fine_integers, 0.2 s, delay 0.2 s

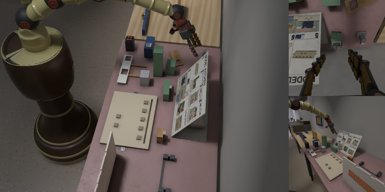R 966 -45 218, 46 -10 -88, 21 98 0, 73. Base. Camera 675 -1372 1511, -1 61 -79, 100 -1 -2
96557,-4467,21849,2771,26364,-685,7284,0,0,0

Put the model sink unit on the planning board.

96574,-4469,19099,2773,26362,-691,7287,0,0,0
